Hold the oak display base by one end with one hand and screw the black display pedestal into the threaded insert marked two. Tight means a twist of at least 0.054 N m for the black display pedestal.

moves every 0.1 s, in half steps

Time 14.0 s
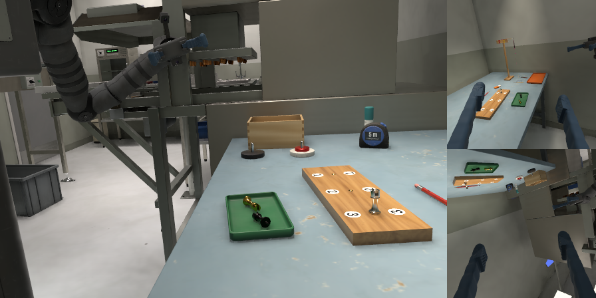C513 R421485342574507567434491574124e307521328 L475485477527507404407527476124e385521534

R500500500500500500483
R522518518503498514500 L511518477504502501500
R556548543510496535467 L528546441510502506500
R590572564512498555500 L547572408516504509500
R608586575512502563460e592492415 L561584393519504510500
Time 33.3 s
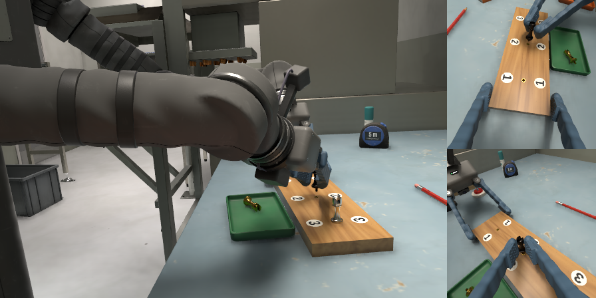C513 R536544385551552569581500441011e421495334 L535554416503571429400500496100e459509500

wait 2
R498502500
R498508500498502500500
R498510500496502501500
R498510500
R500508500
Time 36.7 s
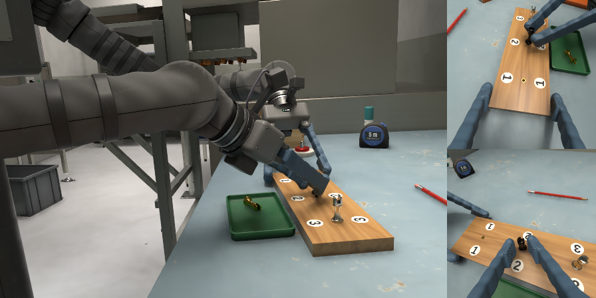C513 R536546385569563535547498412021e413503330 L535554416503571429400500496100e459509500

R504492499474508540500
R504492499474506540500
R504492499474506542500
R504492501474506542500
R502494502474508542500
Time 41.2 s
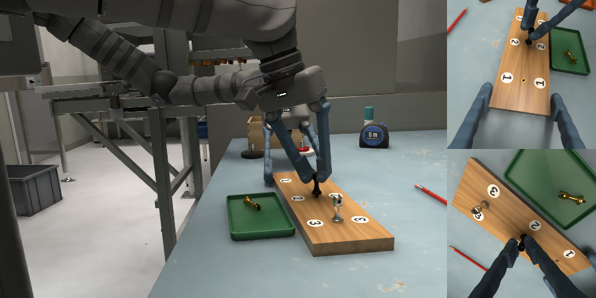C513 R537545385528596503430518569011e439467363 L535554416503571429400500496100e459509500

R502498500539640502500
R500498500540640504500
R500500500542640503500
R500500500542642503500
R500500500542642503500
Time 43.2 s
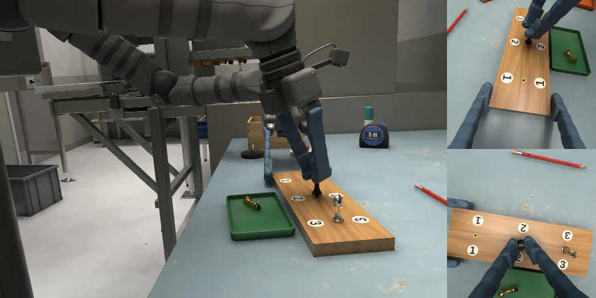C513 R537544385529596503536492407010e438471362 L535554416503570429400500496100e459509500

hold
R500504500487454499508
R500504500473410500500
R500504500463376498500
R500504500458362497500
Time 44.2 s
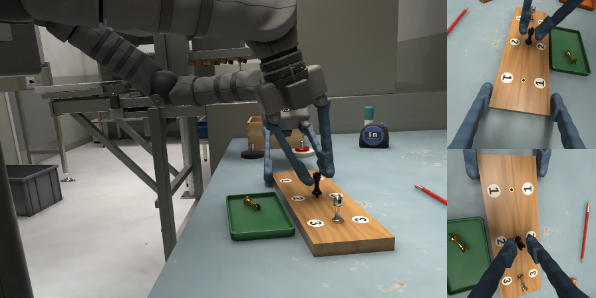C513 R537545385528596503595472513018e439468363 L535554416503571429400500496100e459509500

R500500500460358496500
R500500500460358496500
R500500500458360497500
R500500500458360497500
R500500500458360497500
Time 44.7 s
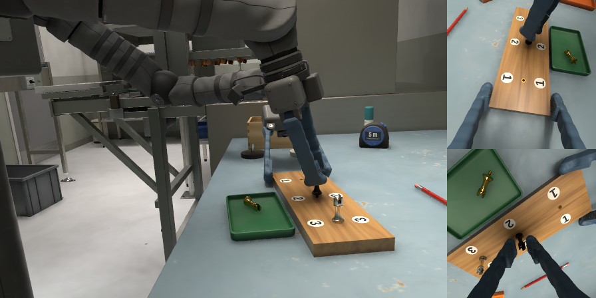C513 R537545385528596503527490596018e439467363 L535554416503571429400500496100e459509500

R500500500458358497500
R500500500458358497500
R500500500458360497500
R500500500460360496500
R500500500460360496500
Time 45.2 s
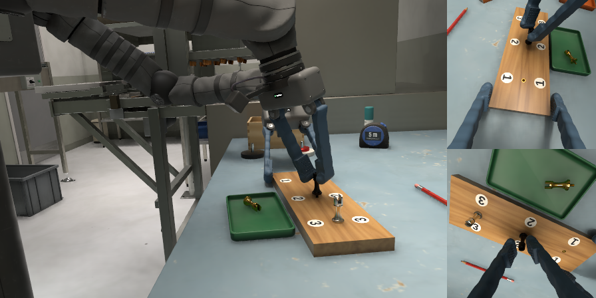C513 R537545385528596502434518573018e439466362 L535554416503571429400500496100e459509500

R500500500458360497500
R500498500458360497500
R500498500458360497500
R500500500459358499500
R500500500458358497500
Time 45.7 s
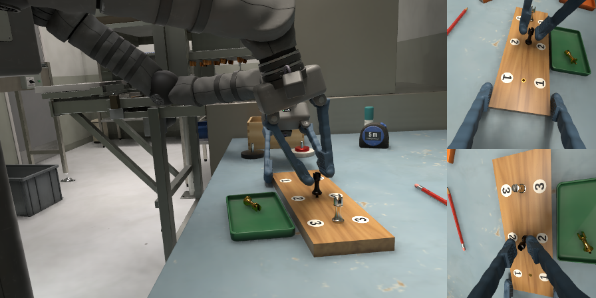C513 R537545385529596502407529479018e439465361 L535554416503571429400500496100e459509500

R500500500458358497500
R500500498463374498491
R500500500485448499500e498506502
R500500500511534502500
R500500500529600502500
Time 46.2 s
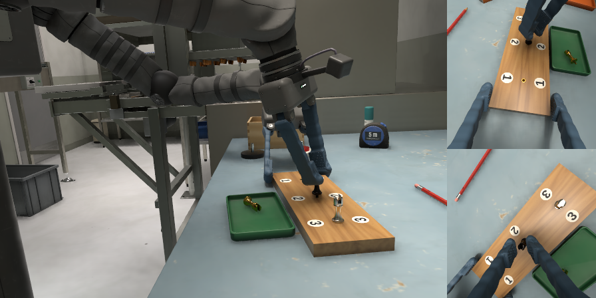C513 R537545385529596503437521425018e439465362 L535554416503571429400500496100e459509500

R500502500537628502500
R500500500540636504500
R500500500542640503500
R500500500542640503496
R500500500542640503500
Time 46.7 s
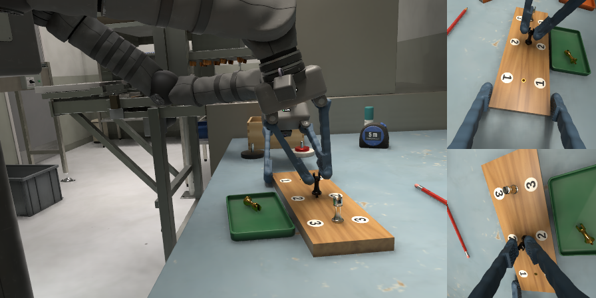C513 R537545385528596503405527514012e439466362 L535554416503571429400500496100e459509500

R500500500542640503500
R500500500542640503500
R502500500540642504500
R502500500540642504500
R502500500540640504500
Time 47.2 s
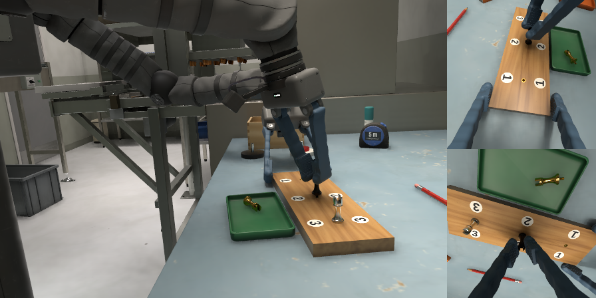C513 R537545385527596503463508592011e439467364 L535554416503571429400500496100e459509500

R502500500539640502500
R502500500541640501500
R500500500542640503500
R500500500542640503500
R500502500542640503500
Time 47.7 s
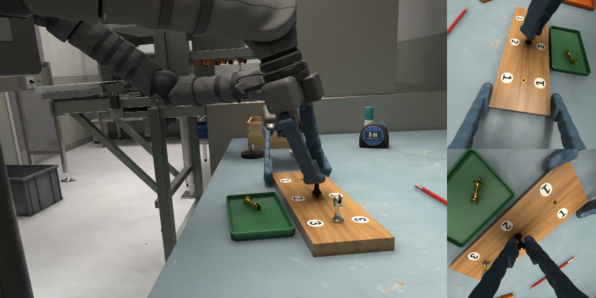C513 R537545385528596503548483586011e439467363 L535554416503571429400500496100e459509500

R500502500542642503500
R500504500542642503500e497514503
R500504500542640503500
R500506500542640503500
R500506500542640503500
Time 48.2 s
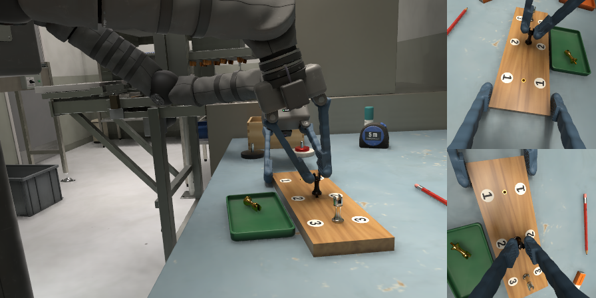C513 R537544385528596503595472489011e438469362 L535554416503571429400500496100e459509500

R500506500542640505500
R500506500542640503500
R500506500538626504510
R500504500515552501506
R500504500490466500500
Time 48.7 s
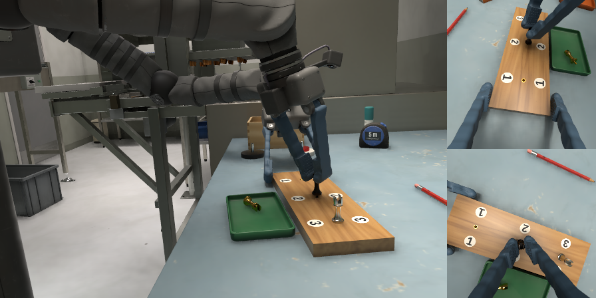C513 R537544385528596503551488415011e438470363 L535554416503571429400500496100e459509500

R500504500471400498500
R500504500462370496500
R500502500460360496500
R500498500458360497500
R500498500458360497500
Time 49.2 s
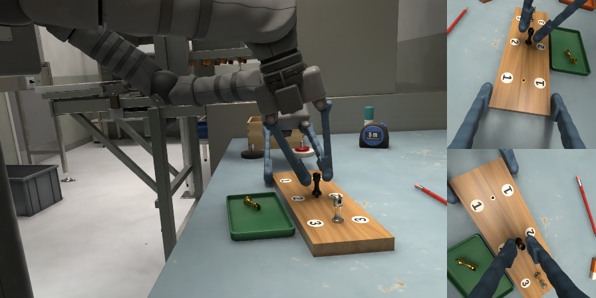C513 R537545385528596503595473483017e438469363 L535554416503571429400500496100e459509500

R500498500458360497500
R500500500458358497500
R500500500458358497500
R500500502460358496500
R500500500460360496500
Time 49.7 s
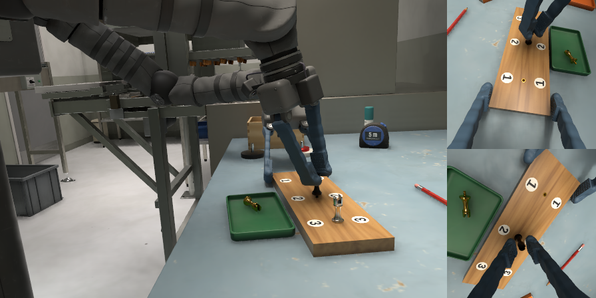C513 R537545385528596503561480577017e439468363 L535554416503571429400500496100e459509500

R500500500460360496500
R500500500458360497500
R502500500458358497500
R500500500458358497500
R500500500458360497500
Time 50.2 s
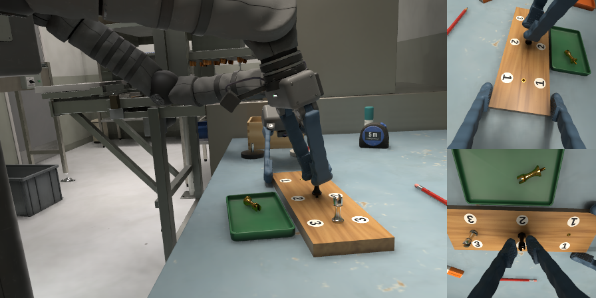C513 R537545385528596502467507594017e439467363 L535554416503571429400500496100e459509500

R500500500458360497500
R500500500460360496500
R500500500460360496500
R500500500460358496500
R500500500458358497500
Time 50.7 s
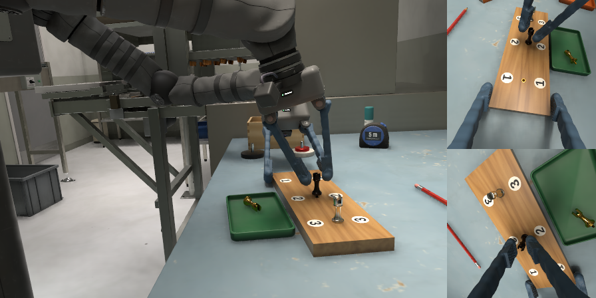C513 R537545385529596503408527529017e439466362 L535554416503571429400500496100e459509500

R500500500458360497500
R500500498458360497500
R500500500458360497500
R500500498460366496500
R500500500471404498500
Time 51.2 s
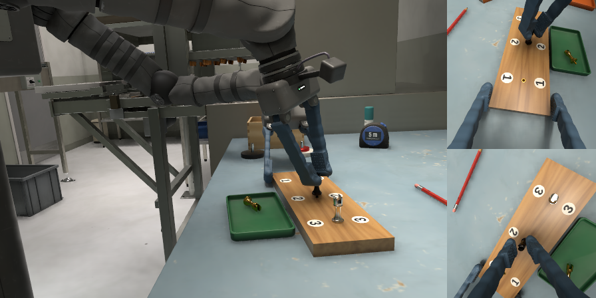C513 R537545385529596503437521425017e439465361 L535554416503571429400500496100e459509500

R500500500484446499500
hold
hold
hold
hold
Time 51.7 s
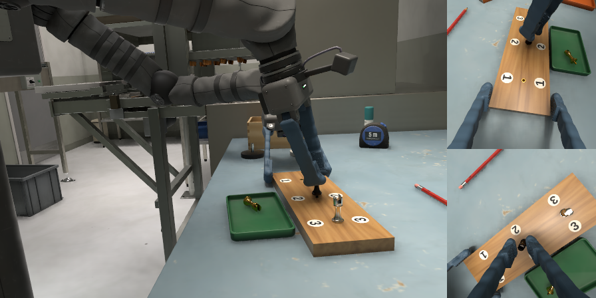C513 R537545385529596503457516411017e439465362 L535554416503571429400500496100e459509500

R500500500513544501491
R500500500525588503500e498510498
R500500500535622503500
R500500500540634504500
R500500498542638503500
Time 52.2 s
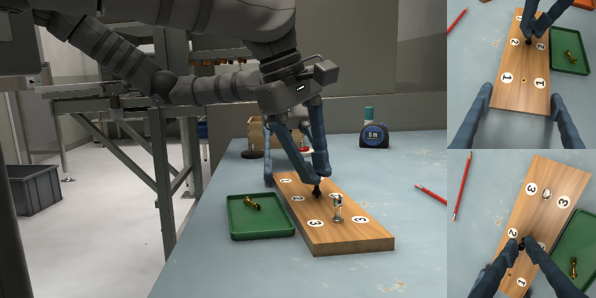C513 R537545385528596502416526452011e439466362 L535554416503571429400500496100e459509500

R500500500541638501500
R502500500541638501500
R502500500539638502500
R502500500542638503500
R502500500540638504500
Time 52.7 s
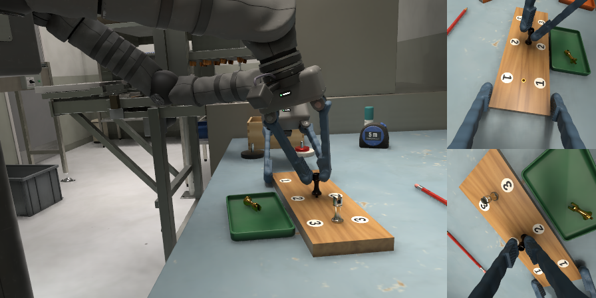C513 R537545385528596502416523550011e439467363 L535554416503571429400500496100e459509500

R502500500542638503500
R500500500539640502500
R500500500539640502500
R500500500540640504500
R500500500542638503500
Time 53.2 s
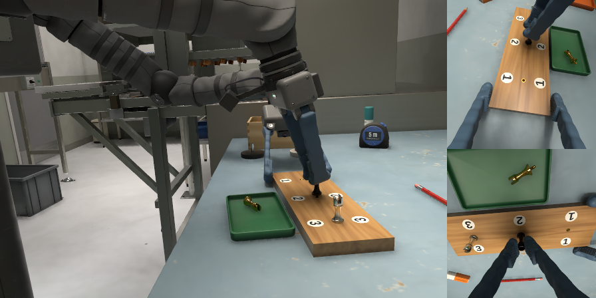C513 R537545385528596503497498600010e439467363 L535554416503570429400500496100e459509500

R500500500542638503500
R500502500540638504500
R500502500540638504500
R500502500542640503500
R500502500542640503500
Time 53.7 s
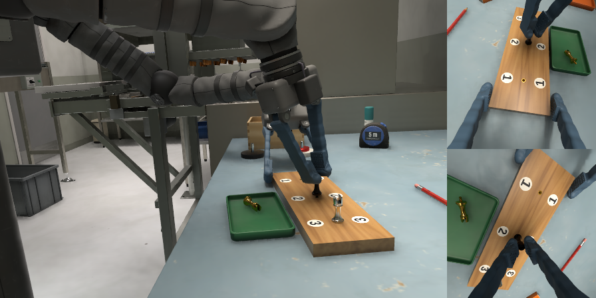C513 R537545385528596503580475554011e439468363 L535554416503571429400500496100e459509500

R500504500542640503500
R500504500542638503500
R500504500542638503500e496514499
R500504500542638503500
R500504500542638503500
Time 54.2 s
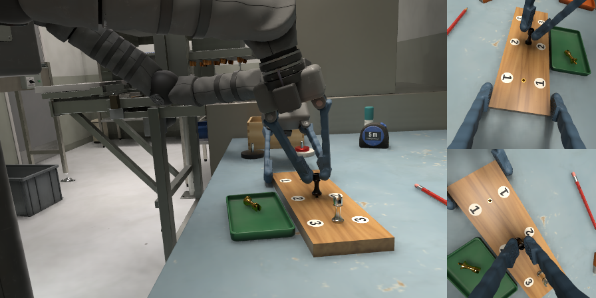C513 R537545385528596503587476456011e438469362 L535554416503570429400500496100e459509500

R500504500535624503507
R500504500515550501500
R500504500490466500500
R500504500471400498500
R500504500463370498500
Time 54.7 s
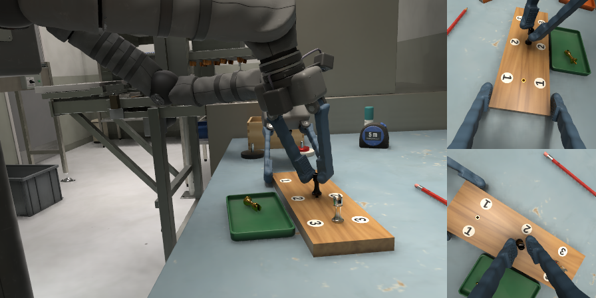C513 R537545385528596503574481436018e438470363 L535554416503571429400500496100e459509500

R500500500460362496500
R500498500458360497500
R500498500458360497500
R500500500458358497500
R500500500458358497500
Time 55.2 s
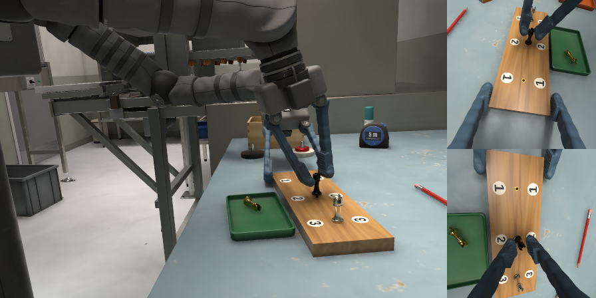C513 R537545385528596503591473533018e439468363 L535554416503570429400500496100e459509500

R500500502460358496500
R500500502460360496500
R502500500460360496500
R502500500458360497500
R500500500458360497500
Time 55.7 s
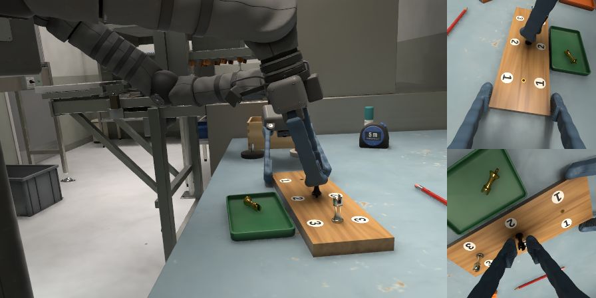C513 R537545385528596503518492598018e439467364 L535554416503571429400500496100e459509500

R500500500458358497500
R500500498458358497500
R500500500460358496500
R500500500460360496500
R500500500460360496500
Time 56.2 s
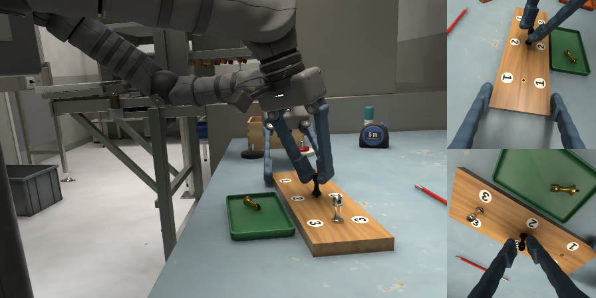C513 R537545385528596503428519566018e439466363 L535554416503571429400500496100e459509500

R500500500458360497500
R500498500458360497500
R500500500458360497500
R500500500458360497500
R500500498458358497500
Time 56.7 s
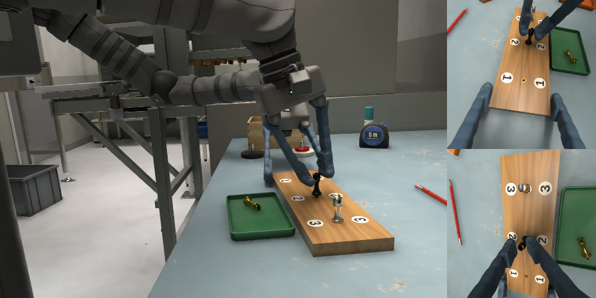C513 R537545385529596502409528470018e439465362 L535554416503571429400500496100e459509500

R500500500458358497500
R500500498463374498491
R500500500485448499500
R500500500511534502500
R500500500529600504500e499510504
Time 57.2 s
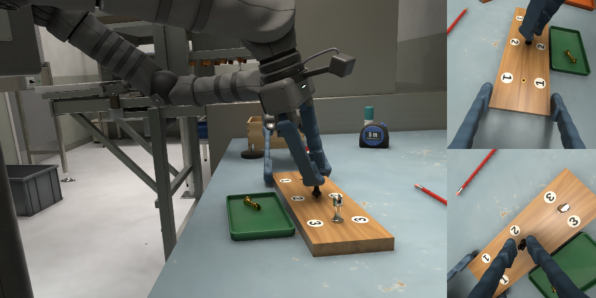C513 R537545385529596503444519419013e439465361 L535554416503571429400500496100e459509500

R500500500538628504500
R500500500540638504500
R500500500542640503500
R500500502541640501500
R502500502541640501500
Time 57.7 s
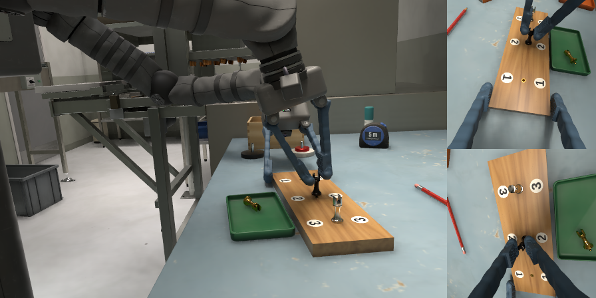C513 R537545385528596502404528505012e439466363 L535554416503571429400500496100e459509500

R502500502541640501500
R502500500542640503500
R500502500542642503500
R500500500542642503500
R500500500540642504500
